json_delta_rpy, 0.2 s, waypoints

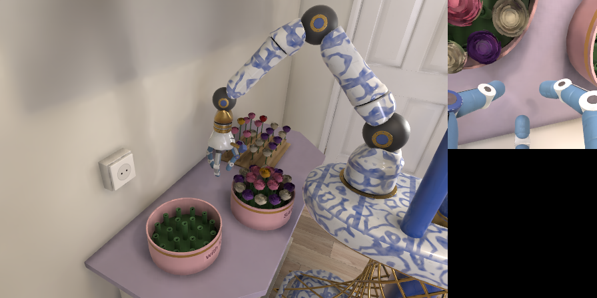R 509 117 158, 1 5 -100, 67 74 4, 44, tips 0 -30 146, 26 15 146, -26 15 146. Base. Camera 96 815 725, 43 -74 -52, -86 -51 3

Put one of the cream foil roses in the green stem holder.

{"arm": {"position": {"x": 12.8, "y": -101.2, "z": 13.7}, "rotation": {"roll": -0.8, "pitch": 0.0, "yaw": -11.8}, "thumb": {"thumb_x": 0.0, "thumb_y": -0.1, "thumb_z": 0.0}, "index": {"index_x": 0.5, "index_y": -0.1, "index_z": -0.1}, "middle": {"middle_x": 0.1, "middle_y": -0.3, "middle_z": -0.2}}, "base": {"forward": -0.1, "left": -0.3, "turn_left": 0.0}}
